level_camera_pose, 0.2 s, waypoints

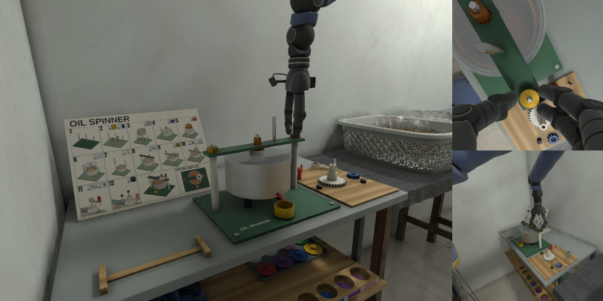R 206 146 787, -3 100 -2, 9 2 100, 28, tips 0 -26 177, 15 25 178, -15 25 178. Base. Camera 353, -1 25 97, 100 4 0
R552536447497600498509502600028t500500500i500500500m500500500 B500500500

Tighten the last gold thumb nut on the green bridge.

R552537447499600499481500598018t500505500i500495500m500495500
